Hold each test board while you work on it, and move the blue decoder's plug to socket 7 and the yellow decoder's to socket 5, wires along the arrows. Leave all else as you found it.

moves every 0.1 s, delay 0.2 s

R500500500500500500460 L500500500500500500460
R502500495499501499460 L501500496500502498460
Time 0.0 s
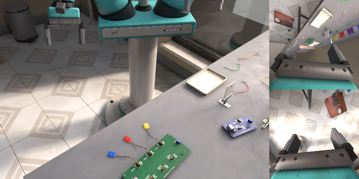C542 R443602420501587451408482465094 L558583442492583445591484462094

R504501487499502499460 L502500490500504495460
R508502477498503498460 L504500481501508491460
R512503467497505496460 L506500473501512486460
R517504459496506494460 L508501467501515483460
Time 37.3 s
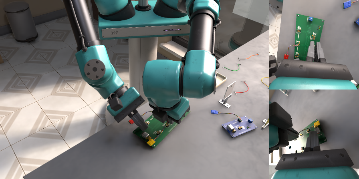C542 R507630355564557448423541451000 L528629364523593528576500435005

L499504500
L500503499
L500504500
L500505500
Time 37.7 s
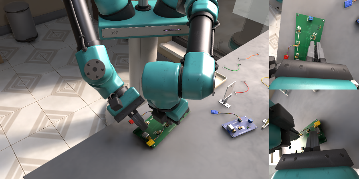C542 R507630355564557448423541451000 L528630363524593528575501434005

L500506500
L500507500
L500507500
L500508500
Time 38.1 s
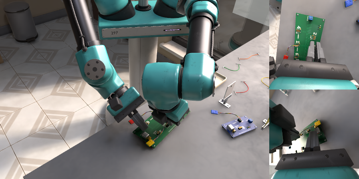C542 R507630355564557448423541451000 L528631363524593528575501434005

L500508500
L500509500
hold
hold
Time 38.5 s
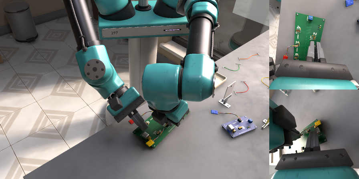C542 R507630355564557448423541451000 L528631363524593528575501434005

L499505500
L499503500
L499501500
L499500500
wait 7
L499499500
hold
L499498500
hold
hold
hold
hold
R501510502
hold
hold
L500500500
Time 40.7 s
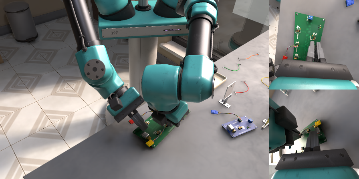C542 R507630355564557448423541451000 L528632363524593528575501434005

hold
hold
hold
L500500500500500500510
L500500500500500500508
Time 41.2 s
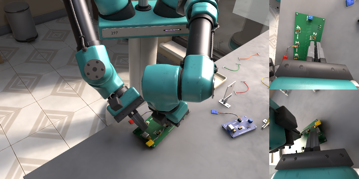C542 R507630355564557448423541451000 L528632363524593528575501434005

hold
hold
L500497500
L500489502
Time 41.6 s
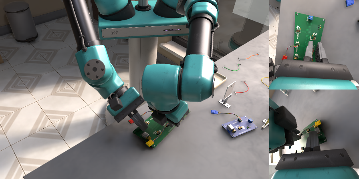C542 R507630355564557448423541451000 L528632364524593528575501434013

L500480507
L502472516
R501510501 L504467525
R500509499 L505464533
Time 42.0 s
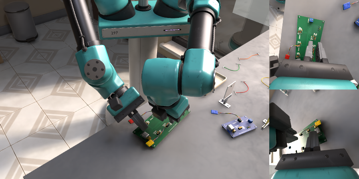C542 R507630355564557448423541451000 L528627365524593528575501434013

R499508495 L505466536
R497506489 L505470535
R493505481 L505476531501500501540
R491504476500501501500 L504482524501500501540
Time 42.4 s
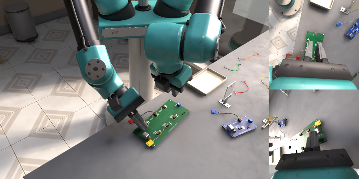C542 R507630355564558449424542451000 L530612378524593528575500434013

R488504473 L502488517501500500540
R487504473499502501500 L501493510500500500540
R487504474 L501496505500500500538
R486504473
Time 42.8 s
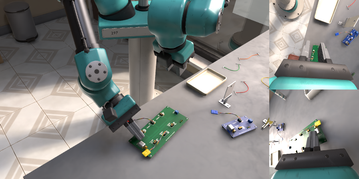C542 R504630346564558450423542451000 L531604390524593528575501434032

R487504473500502501500
R488504473
R492504472499502501500
R498504473499502500500
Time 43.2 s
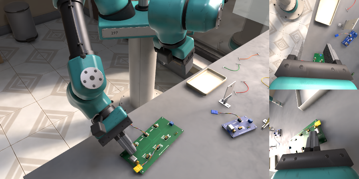C542 R498630335563558448422542453000 L532603391524593528575501434068

R506504477500502500500
R511504484500502501500
R514504490
R513504495
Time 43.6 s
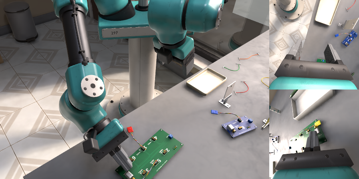C542 R497630324562558447421542455000 L531603391524593528575501434070

R509504497
R506504499
hold
hold
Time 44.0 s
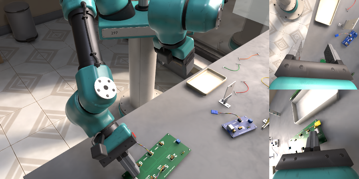C542 R501630321560559446420541455000 L532603391524593528575501434070

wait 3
R503497500500500499500
R502488502
R499477506
R493468512
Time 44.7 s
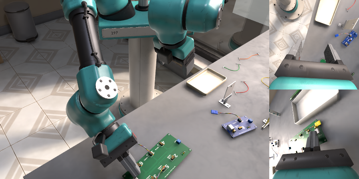C542 R501630321560559446420541455000 L532603391524593528575501434070

R487466522
R482468530
R481472532
R482475531501500500540
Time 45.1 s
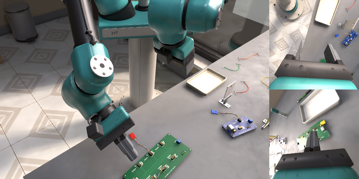C542 R499617327560558445420541455000 L531603391524593528575501434070

R485480526501500500540
R488484521500500500540
R492489515500499500540
R494492511501499500540
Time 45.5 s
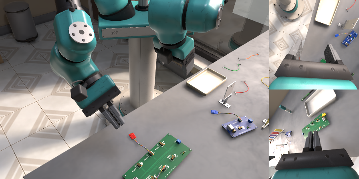C542 R491606340560558445420541456007 L532603391523593528575501434070

R496496506501500500540
R498498502500500500536
hold
hold
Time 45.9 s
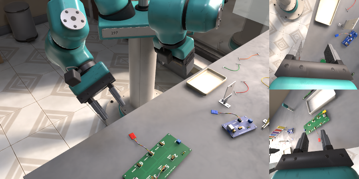C542 R488602345560558446420541456043 L532603391524593528575501434070

hold
hold
hold
hold
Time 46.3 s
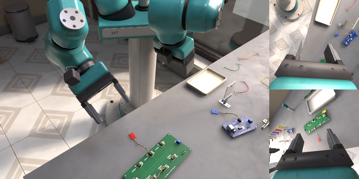C542 R488602345560558446420541456070 L532603391524593528575501434070

hold
hold
hold
hold
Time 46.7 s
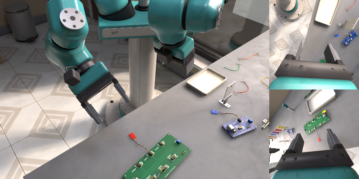C542 R488602345560558446420541456070 L532603391524593528575501434070

hold
hold
hold
hold
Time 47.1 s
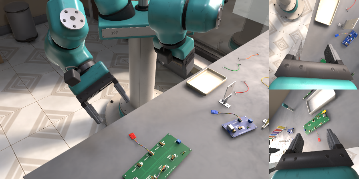C542 R488602345560558446420541456070 L532603391524593528575501434070

done
